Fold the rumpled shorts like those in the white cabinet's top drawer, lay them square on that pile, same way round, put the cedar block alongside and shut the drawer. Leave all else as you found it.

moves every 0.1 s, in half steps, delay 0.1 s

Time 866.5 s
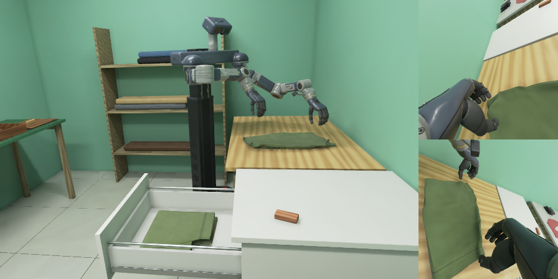C518 R565590646493600506574509433037t515521625i521573625m504573625r488573622l472575609e492528606 L648604647503600495454506589047t515484624i521423625m504422625r487422622l472420609e616573747

L470470584499494502500
L470470584499494502500e487516566
L470472584502494501500e484512564
L469474586502494501500e478512561
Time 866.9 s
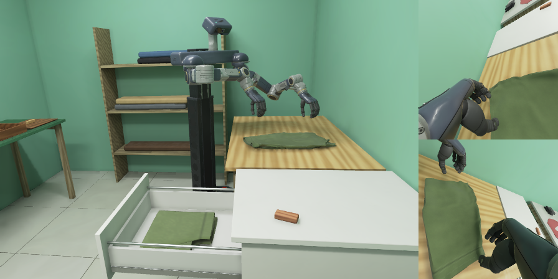C518 R565590646493600506574509433037t515521625i521573625m504573625r488573622l472575609e492529606 L642597666503600494450507586047t515484624i521423625m504422625r487422622l472420609e613578762

L467478585500496500500e472516560
L467480580500496500500e470516556
L473484570502496501500e473512547
L479490557
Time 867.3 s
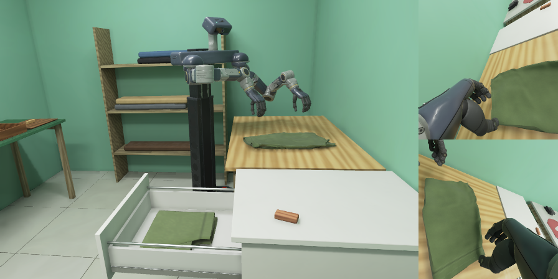C518 R565590646493600506574509433037t515521625i521573625m504573625r488573622l472575609e492529606 L635593683504600494446508584047t515484624i521423625m504422625r487422622l472420609e606582775

L483494541502498501500
L489494526
L495498513
hold
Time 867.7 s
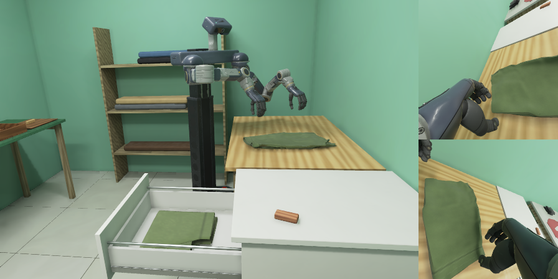C518 R565590646493600506574509433037t515521625i521573625m504573625r488573622l472575609e492529606 L633592689504600494445507583047t515484624i521423625m504422625r487422622l472420609e602583779

L497498501
hold
R496500500501498498500t500494500i500507500m500506500r500507500l500506500 L492500498t500503500i500497500m500497500r500498500l500497500
R492502493501494498500t500492500i500508500m500507500r500508500 L483502490
R488506484499490497500m500506500l500506500 L469504482500502500500r500498500l500498500
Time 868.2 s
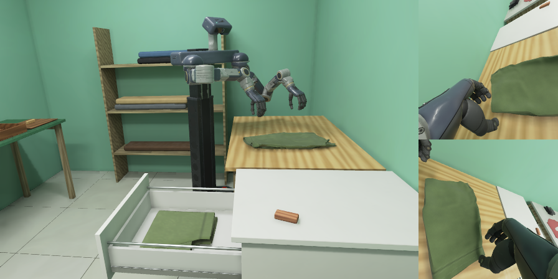C518 R565590646494600506574509434039t515520625i521574625m504574625r488574622l472576609e492529606 L633592689504600494445507584048t515485624i521422625m504422625r487421622l472419609e602583779

R485512478498486496500t500497500l500503500 L454508471500504500500
R480516470498484496500 L439512462500504500500e505508475
R478520462499480495500 L427514455500504500500e507510467
R476520458498476492500 L416516449500506500500e507512456
